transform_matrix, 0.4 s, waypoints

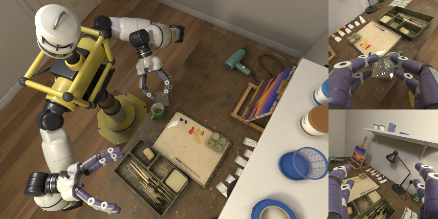R 600 -485 1203, 90 42 -7, 42 -86 28, 202, tips 29 -117 235, 29 116 235, -29 116 235, -29 -116 235. L 561 29 975, 47 -55 -70, -86 -48 -20, 35, tips 29 33 230, 29 -27 229, -29 -52 234, -29 53 234. Camera 891 -404 2075, -22 29 -93, 93 36 -11
right matrix: -0.058 0.424 0.904 0.600 0.283 -0.861 0.422 -0.485 0.957 0.281 -0.070 1.203; gripper: 0.202; thumb: 0.029 -0.117 0.235; index: 0.029 0.116 0.235; middle: -0.029 0.116 0.235; ring: -0.029 -0.116 0.235
left matrix: 0.228 -0.855 0.466 0.561 -0.686 -0.480 -0.546 0.029 0.691 -0.195 -0.696 0.975; gripper: 0.035; thumb: 0.029 0.033 0.230; index: 0.029 -0.027 0.229; middle: -0.029 -0.052 0.234; ring: -0.029 0.053 0.234

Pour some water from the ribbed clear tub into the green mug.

right matrix: -0.059 0.425 0.903 0.600 0.283 -0.861 0.423 -0.485 0.957 0.280 -0.070 1.204
left matrix: 0.220 -0.855 0.471 0.560 -0.717 -0.469 -0.517 0.027 0.662 -0.224 -0.715 0.977; gripper: 0.027; thumb: 0.029 0.030 0.229; index: 0.029 -0.021 0.227; middle: -0.029 -0.020 0.226; ring: -0.029 0.021 0.226
